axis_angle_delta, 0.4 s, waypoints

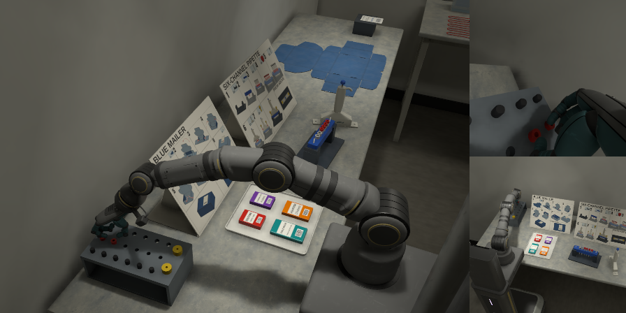R 683 169 107, 0 0 -100, 89 46 0, 12, tips 15 22 91, 14 56 91, 5 36 62. Base. Camera 104 736 991, 30 -72 -63, -92 -40 2

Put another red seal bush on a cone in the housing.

position: -0.1 0.0 -1.8; gripper: 1.2; thumb: 0.0 0.1 0.0; index: 0.0 -0.1 0.0; middle: 0.0 0.0 0.0
